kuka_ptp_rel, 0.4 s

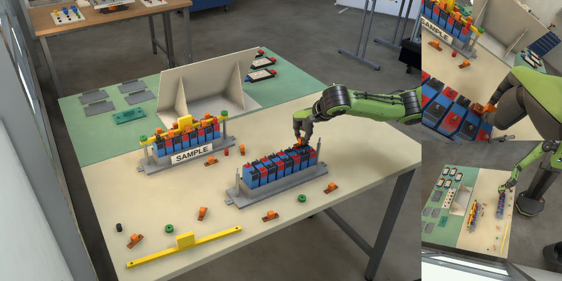R joints 14 36 101 -106 73, 470 -454 136, 0 0 -100, 20 -98 -1, 3, tips 16 34 124, 16 58 126, 6 46 62, -10 43 56. Torso joints 781. Base. Camera 978 423 879, -18 -78 -60, -97 26 -4

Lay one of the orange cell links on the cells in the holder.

PTP_REL {A1 -0.18, A2 -0.14, A3 -0.40, A4 0.57, A5 0.09}
GRIP(0.0)
SET_thumb({thumb_x -0.3, thumb_y -1.5, thumb_z 0.6})
SET_index({index_x -0.3, index_y 1.6, index_z 0.5})
